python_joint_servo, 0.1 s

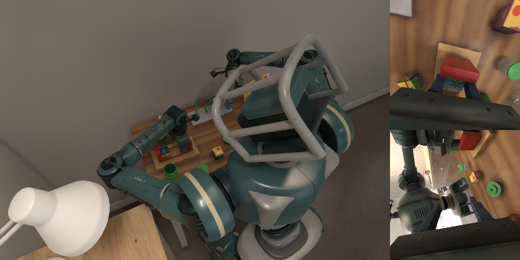R joints 90 43 -100 80 -24 96 -20, 399 -140 196, -67 62 -41, 37 -20 -91, 68. L joints 75 32 -88 105 77 -87 -27, 420 91 49, 0 -2 -100, -98 18 -1, 39. Torso joints 344. Base. Camera -166 327 969, 54 -28 -79, -53 -85 -6
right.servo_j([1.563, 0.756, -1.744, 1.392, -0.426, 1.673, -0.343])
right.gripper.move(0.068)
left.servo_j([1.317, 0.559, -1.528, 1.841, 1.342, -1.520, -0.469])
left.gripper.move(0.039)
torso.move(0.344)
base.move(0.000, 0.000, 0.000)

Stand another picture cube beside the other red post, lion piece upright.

right.servo_j([1.563, 0.755, -1.744, 1.390, -0.426, 1.673, -0.344])
left.servo_j([1.311, 0.558, -1.530, 1.837, 1.336, -1.515, -0.470])
left.gripper.move(0.033)
